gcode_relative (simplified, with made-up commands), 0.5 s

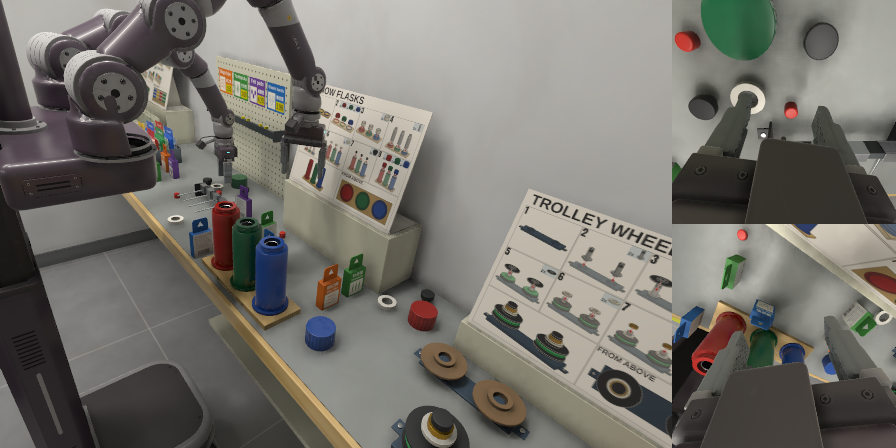R 479 -200 271, -1 0 -100, 66 -75 0, 84. L 519 320 70, -1 0 -100, -20 -98 0, 68. Base. Camera -94 -917 598, 63 63 -46, 74 -67 10

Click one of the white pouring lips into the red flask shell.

T1 G91 G1 X0.0 Y-0.2 Z-0.1
T2 G91 G1 X-3.4 Y16.3 Z2.4 A0.0 B0.1 C-7.4 S68.0
